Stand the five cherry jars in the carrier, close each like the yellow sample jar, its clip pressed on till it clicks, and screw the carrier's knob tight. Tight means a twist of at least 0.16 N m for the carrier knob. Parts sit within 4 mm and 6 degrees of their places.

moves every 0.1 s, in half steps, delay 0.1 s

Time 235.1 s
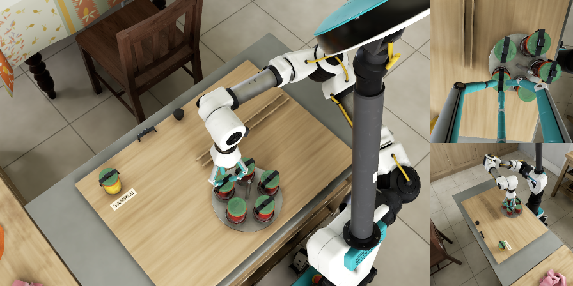C561 R509832402500600500532500405022t500482699i515509699m486508699e578764458

Rt500504500i497498500m504497500
Rt500504500i497498500m504497500
Rt500504500i497498500m504498500
Rt500504500i497498500m504498500
Rt500504500i497498500m504498500
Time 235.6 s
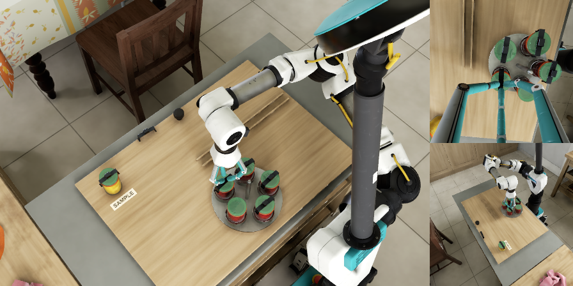C561 R509832402500600500532500405008t500489699i510506699m492505699e578764458

Rt500504500i497498500m504498500
Rt500504500i496498500m504498500
R501500497t500504500i496498500m503498500
R501506497t500504500i496498500
R501512497t500502499i498499499m504497498
R501518497t500506498i494496497m508495497
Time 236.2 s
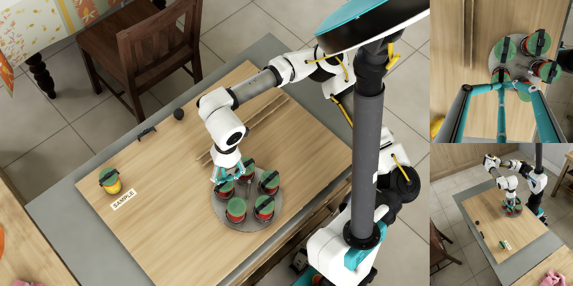C561 R510832402500600500532500405000t500494700i506504700m495503700e578764458

R501522497
R501522497i494496498e501508504
R501524497t500507497i491495496m510494496
Rt500512495i485492493m516490493
R499524498t500515494i481490492m519488491
